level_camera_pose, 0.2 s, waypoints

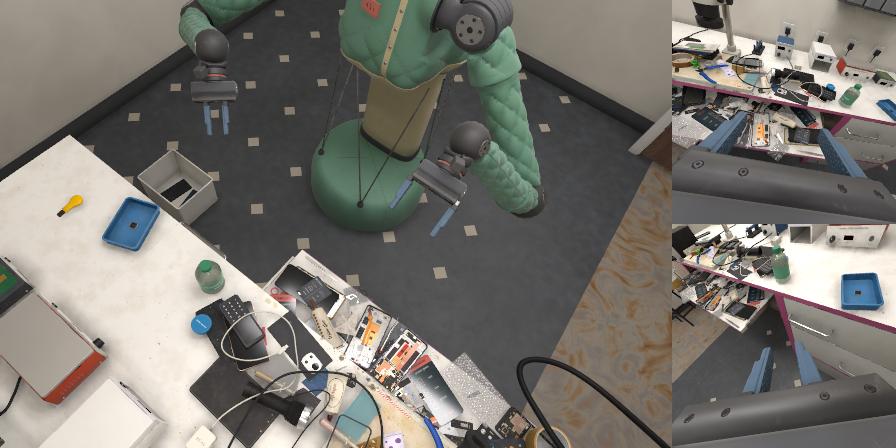R -234 945 791, 9 60 -80, -100 2 -10, 31. L 241 862 502, -55 46 -70, -78 2 63, 98. Camera 1174, 7 87 49, 100 -8 0
R441736448509560420400502490031 L560715376445546430422502563098

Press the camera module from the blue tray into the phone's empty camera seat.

R439754461509558419400504492007 L535721379445546430422502563092
